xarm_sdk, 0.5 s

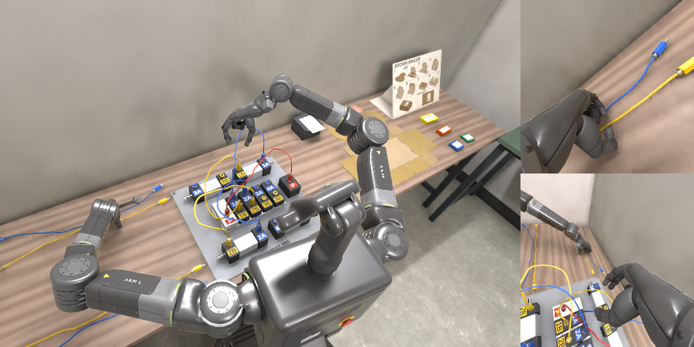R 511 7 1152, -24 18 -95, 59 81 1, 45, tips 15 17 124, 24 77 125, 6 77 125, -10 40 66, -21 39 60. L 567 453 811, -5 -1 -100, -99 -14 5, 13, tips 17 -27 106, 18 -65 108, 6 -43 74, -10 -40 66, -21 -39 60. Base. Camera -171 291 1863, 56 -32 -76, -39 -92 10
right.set_servo_cartesian([510.5, 7.0, 1151.7, 179.7, -17.7, 143.9])
right.set_gripper_position(400)
right.move_thumb(15.2, 16.8, 124.4)
right.move_index(24.2, 77.1, 125.1)
right.move_middle(6.3, 76.8, 125.3)
right.move_ring(-10.0, 39.9, 66.2)
right.move_little(-21.2, 38.9, 60.0)
left.set_servo_cartesian([567.2, 453.1, 811.3, 177.0, -0.1, -81.9])
left.set_gripper_position(111)
left.move_thumb(17.2, -26.5, 106.1)
left.move_index(17.6, -64.9, 107.6)
left.move_middle(6.0, -43.3, 74.2)
left.move_ring(-9.9, -40.2, 66.3)
left.move_little(-21.4, -39.5, 59.8)
base.move(0.0, 0.0, 0.0)

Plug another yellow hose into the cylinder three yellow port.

right.set_servo_cartesian([510.5, 6.8, 1151.6, 179.7, -17.8, 143.9])
right.set_gripper_position(402)
right.move_thumb(15.3, 16.5, 124.4)
right.move_index(24.2, 77.2, 125.0)
right.move_middle(6.2, 76.5, 125.2)
right.move_ring(-10.0, 40.0, 66.4)
right.move_little(-21.0, 38.8, 59.8)
left.set_servo_cartesian([566.8, 452.4, 795.0, 177.1, -0.1, -81.9])
left.set_gripper_position(94)
left.move_thumb(17.2, -28.8, 106.8)
left.move_index(16.9, -64.9, 108.1)
left.move_middle(6.0, -43.3, 74.7)
left.move_ring(-9.9, -40.2, 65.4)
left.move_little(-21.4, -38.5, 59.9)
base.move(0.1, -0.1, 0.0)
